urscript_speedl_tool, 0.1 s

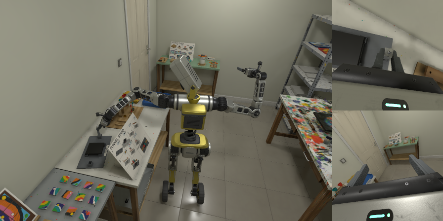R 684 604 1586, -28 9 96, 95 13 27, 110. L -533 1034 1271, -64 77 -3, -5 0 100, 20. Base. Camera 1929, 2 55 83, 100 -3 0

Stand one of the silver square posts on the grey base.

speedl(in_tool([0.000, 0.000, 0.000, 0.00, 0.00, 0.00]), a=5) # right
rq_move(0) # right
speedl(in_tool([0.000, 0.000, 0.000, 0.00, 0.00, 0.00]), a=5) # left
rq_move(171) # left
set_base([0.000, 0.000, 0.00])
